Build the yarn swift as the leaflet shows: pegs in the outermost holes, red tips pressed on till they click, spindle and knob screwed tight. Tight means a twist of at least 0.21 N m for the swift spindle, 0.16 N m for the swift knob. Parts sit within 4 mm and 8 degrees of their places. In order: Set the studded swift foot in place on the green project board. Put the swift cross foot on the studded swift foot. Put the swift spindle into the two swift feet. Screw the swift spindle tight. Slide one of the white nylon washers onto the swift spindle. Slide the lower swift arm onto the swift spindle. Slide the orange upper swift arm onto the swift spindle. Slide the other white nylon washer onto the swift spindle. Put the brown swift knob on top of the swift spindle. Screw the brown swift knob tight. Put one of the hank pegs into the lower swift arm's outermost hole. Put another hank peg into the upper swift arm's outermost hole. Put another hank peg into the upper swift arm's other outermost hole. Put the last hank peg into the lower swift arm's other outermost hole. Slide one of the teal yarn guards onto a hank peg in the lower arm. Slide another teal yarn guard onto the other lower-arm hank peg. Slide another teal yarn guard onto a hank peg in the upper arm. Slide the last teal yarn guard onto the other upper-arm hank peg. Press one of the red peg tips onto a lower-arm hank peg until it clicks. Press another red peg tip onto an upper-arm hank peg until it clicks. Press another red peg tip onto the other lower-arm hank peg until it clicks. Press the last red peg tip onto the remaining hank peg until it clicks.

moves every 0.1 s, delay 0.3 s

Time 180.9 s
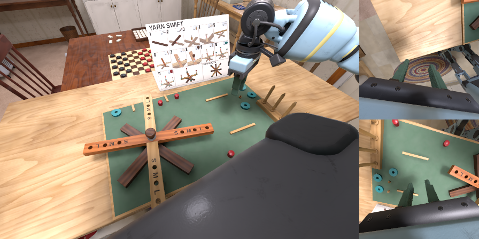C552 R552585352507600494436500423030e615542314 L383564251500600500599500485050e366543184 E470551

R546499521499499498500
R547501521499499498500
R546506521499499498500
R543510520499499498500
R529516514
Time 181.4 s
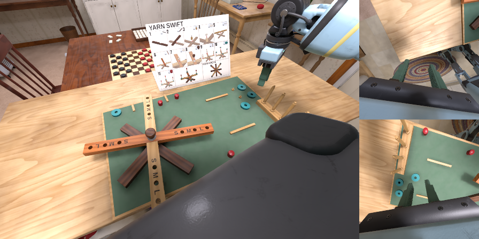C552 R577585364510599492438500422030e621542308 L383564251500600500599500485050e366543184 E470551

R514519507500499499500
R505513502
hold
hold
hold
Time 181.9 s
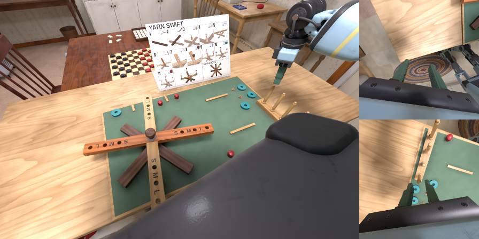C552 R594592371512599490439499421030e622543307 L383564251500600500599500485050e366543184 E470551

hold
R499510501
R499522501501500500500
R499529501
R499530501
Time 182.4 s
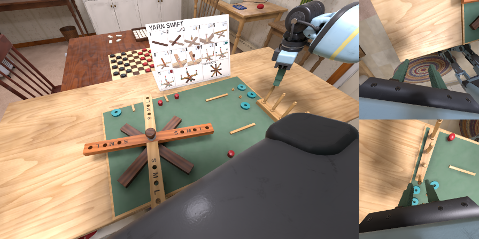C552 R594594371512599491439500421030e622543307 L383564251500600500599500485050e366543184 E470551

R499530501
R499528500
R500522500
R500515500
R500508500
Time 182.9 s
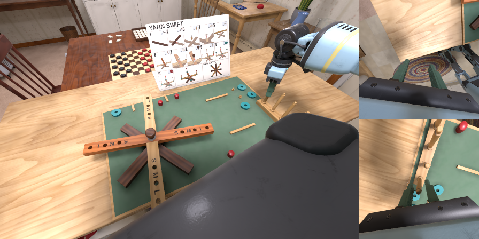C552 R593610371512599491439500421030e621545307 L383564251500600500599500485050e366543184 E470551

hold
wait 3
R500500500500500500470
hold
hold
hold
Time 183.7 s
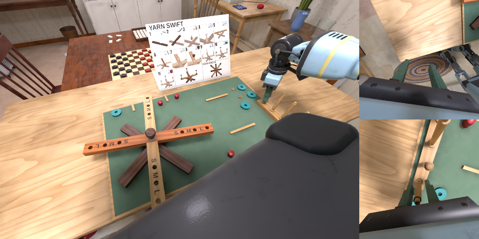C552 R593614371512599491439500421030e621546308 L383564251500600500599500485050e366543184 E470551

hold
hold
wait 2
R500491500
R498482500500499500500
R487475499500497500500 L500500500
